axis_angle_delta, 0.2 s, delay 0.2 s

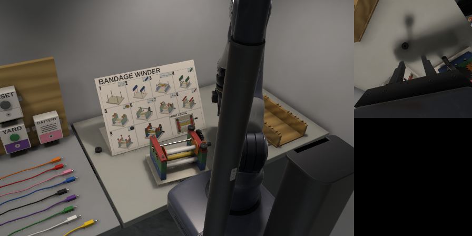R 412 -195 109, 0 1 -100, -87 50 0, 46. Base. Camera -409 462 851, 71 -39 -59, -46 -89 4

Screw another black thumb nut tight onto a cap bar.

position: 0.5 -3.5 -5.4; rotation: -0.02 -0.02 1.00 14.6
base: 0.0 0.0 0.0
